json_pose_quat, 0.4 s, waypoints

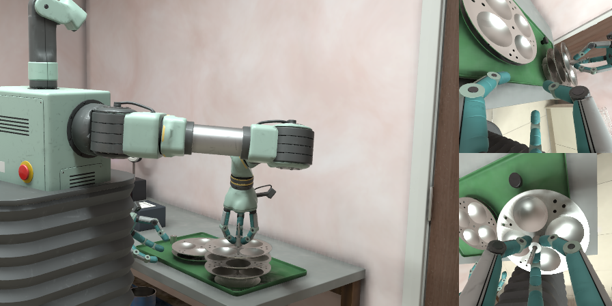R 449 -247 124, 15 14 -98, -82 -53 -20, 15, tips 0 -15 146, 13 8 146, -14 8 147. L 385 -22 71, 50 -76 -42, 23 -36 91, 72, tips 0 23 147, 47 -27 146, -47 -27 146. Base. Camera -832 -1182 594, 79 60 -15, 61 -79 2
{"right": {"position": [0.449, -0.247, 0.124], "rotation": [0.098, -0.875, 0.472, -0.033], "gripper": 0.015, "thumb": [0.000, -0.015, 0.146], "index": [0.013, 0.008, 0.146], "middle": [-0.014, 0.008, 0.147]}, "left": {"position": [0.385, -0.022, 0.071], "rotation": [0.514, 0.809, 0.240, 0.154], "gripper": 0.072, "thumb": [0.000, 0.023, 0.147], "index": [0.047, -0.027, 0.146], "middle": [-0.047, -0.027, 0.146]}, "base": [0.000, 0.000, 0.000]}

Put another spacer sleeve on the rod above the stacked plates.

{"right": {"position": [0.449, -0.247, 0.121], "rotation": [0.099, -0.875, 0.472, -0.033], "gripper": 0.000, "thumb": [0.000, -0.011, 0.144], "index": [0.007, 0.006, 0.143], "middle": [-0.006, 0.003, 0.143]}, "left": {"position": [0.389, -0.018, 0.071], "rotation": [0.515, 0.808, 0.240, 0.153], "gripper": 0.065, "thumb": [0.000, 0.039, 0.147], "index": [0.033, -0.019, 0.146], "middle": [-0.033, -0.019, 0.146]}}
